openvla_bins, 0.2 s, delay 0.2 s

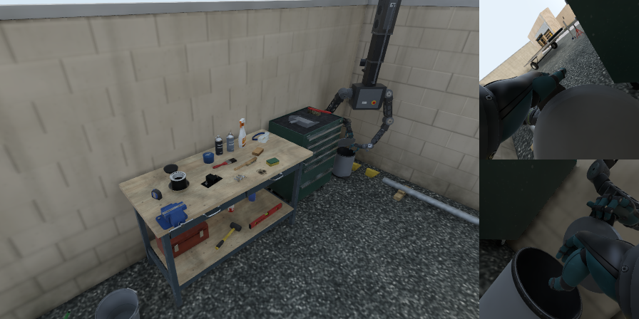R 1438 -120 3427, -44 55 71, -76 -65 3, 46, tips 15 16 124, 22 77 125, 4 77 125, -13 77 122. L 1388 -270 3413, 7 97 25, 6 -26 97, 0, tips 64 -96 80, 23 -80 104, 5 -84 111, -13 -79 106. Base. Camera 2096, 0 -85 -52

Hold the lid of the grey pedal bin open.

150 113 116 128 128 128 255 128 124 128 128 132 128 128 133 128 128 133 128 129 140 124 136 127 129 0 128 128 128 128 128 128 128 128 128 128 128 128 128 128 128
